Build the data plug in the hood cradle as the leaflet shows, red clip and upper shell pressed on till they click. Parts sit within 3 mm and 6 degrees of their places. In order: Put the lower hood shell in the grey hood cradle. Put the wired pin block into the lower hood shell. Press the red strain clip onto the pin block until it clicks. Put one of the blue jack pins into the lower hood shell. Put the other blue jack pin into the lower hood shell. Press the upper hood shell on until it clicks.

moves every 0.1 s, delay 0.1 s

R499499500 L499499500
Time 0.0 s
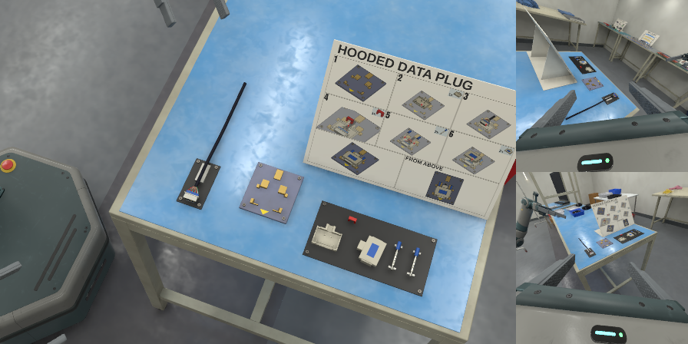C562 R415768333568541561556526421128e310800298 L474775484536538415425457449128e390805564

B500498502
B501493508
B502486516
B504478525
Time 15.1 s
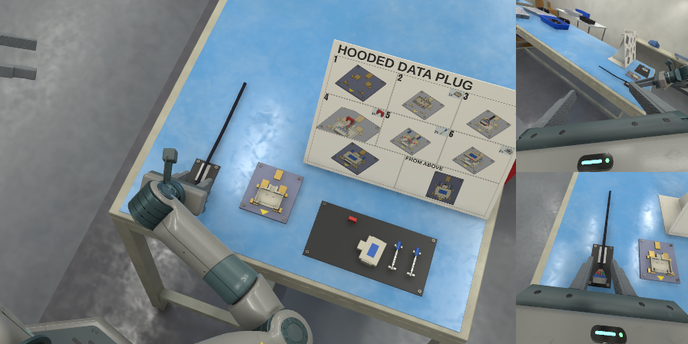C562 R471833420523578558593500464041e512809325 L387792473592538507524457413128e284823418

hold
hold
R500499499501500500460
R500499499501500500460
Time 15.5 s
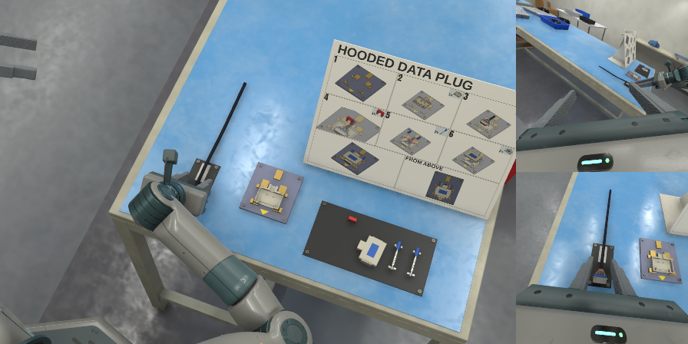C562 R471833420523578558593500464041e512809324 L387792473592538507524457413128e284823418

R500499499501500500464
R500499499
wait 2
R500490499
R503481498
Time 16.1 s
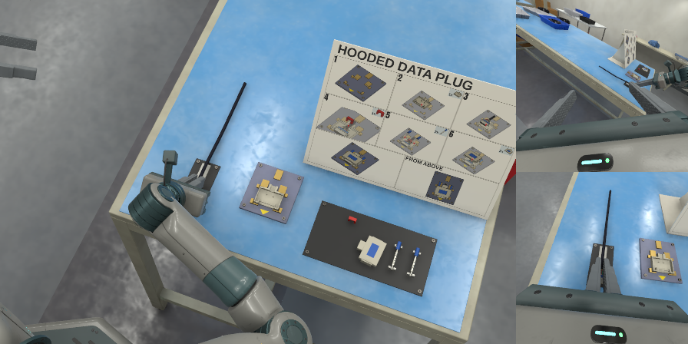C562 R471833420523577559593500464006e512810324 L387792473592538507524457413128e284823418

R516474497
R532474495
R549479494
R561485492
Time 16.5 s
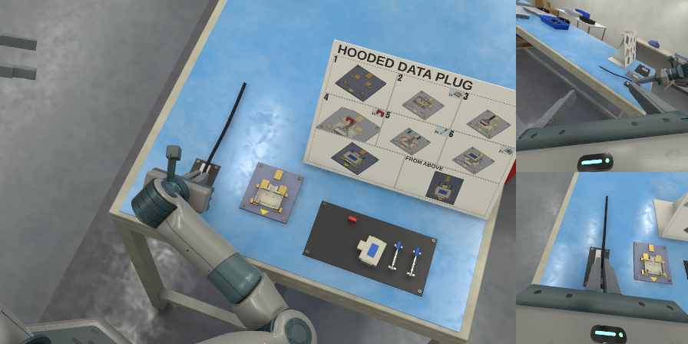C562 R475827420523577559593500464006e515806323 L387793473592537507524457413128e284823418

R566492492
R567497492
R561502492
R554506493
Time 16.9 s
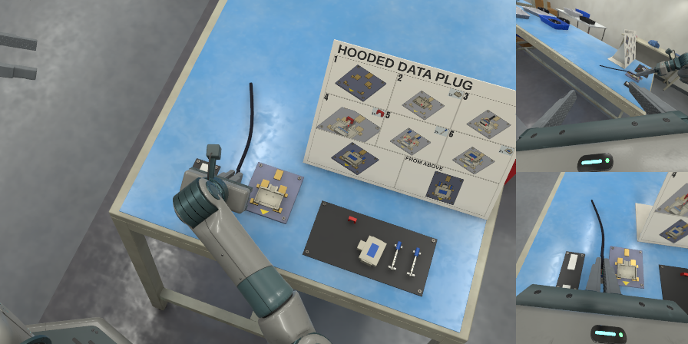C562 R495824417523578559593500464006e523800311 L387792473592538507524457413128e284823418

R542511494
R530515495e505498478
R517517497
R509514498
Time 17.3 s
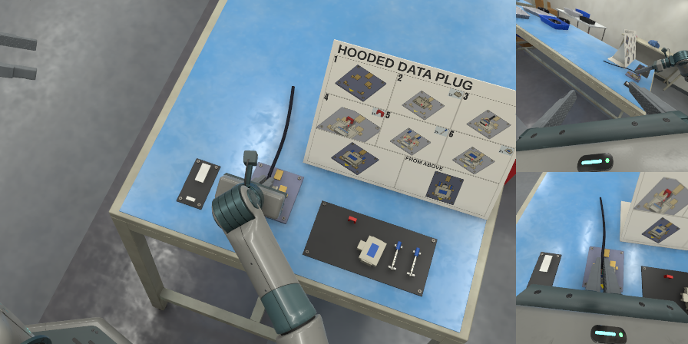C562 R510827415522578559593500464006e527797300 L387792473592538507524457413128e284823418

R502509499
hold
R500501499
hold
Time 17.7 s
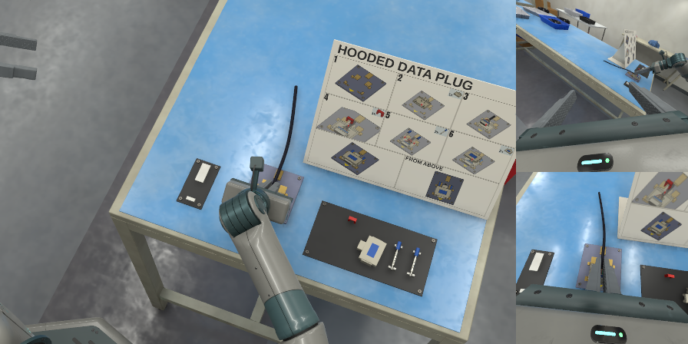C562 R512831415523577559593500464006e526798298 L387792473592538507524457413128e284823418

hold
R500500499
R500502499
R500504498
R500505499
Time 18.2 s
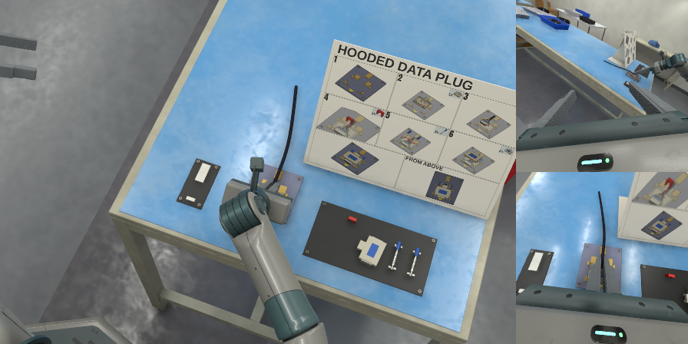C562 R512832415523577559593500464006e526798298 L387792473592538507524457413128e284823418

R500505499
R500504499
hold
hold
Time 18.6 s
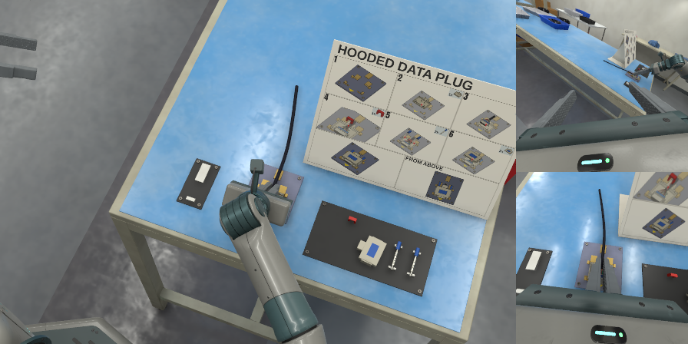C562 R512833415523577559593500464006e526799298 L387792473592538507524457413128e284823418

hold
hold
R500500499500500500511
hold
hold
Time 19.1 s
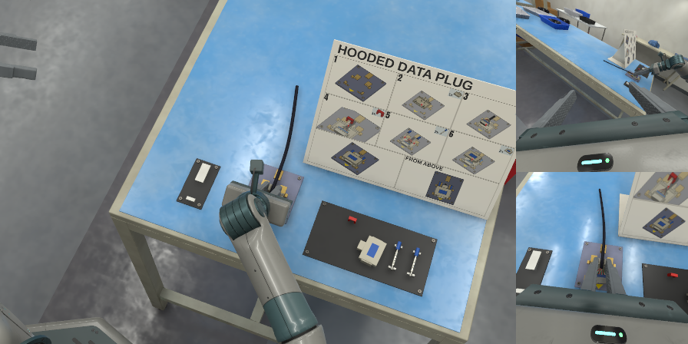C562 R512834415523577559593500464017e526799297 L387792473592538507524457413128e284823418

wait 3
R500490499
R502481498
R514474495
R529474489500501500500
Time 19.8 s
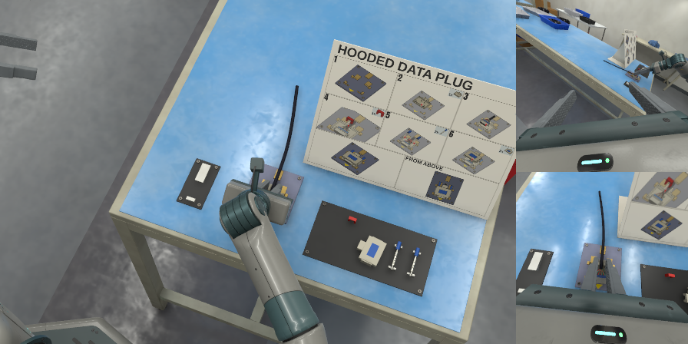C562 R513830415523577559593500464017e526799298 L387792473592538507524457413128e284823418

R546479483500502500500
R557484479501503500519
R563490477501503500500
R565496475e509481464
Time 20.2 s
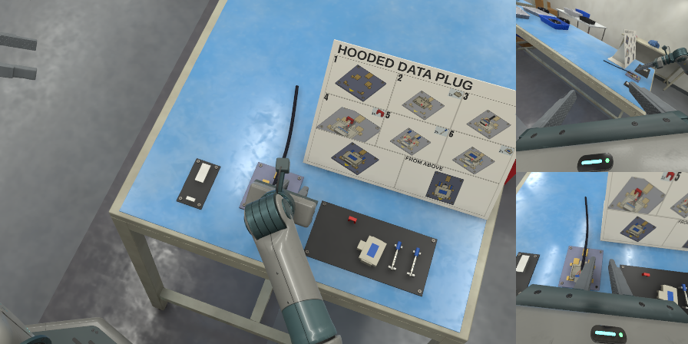C562 R527824410524577559592500462036e530793291 L387792473592538507524457413128e284823418

R564500476500502500500e507483467
R561503477500503500500e505486471
R553507480
R542512484
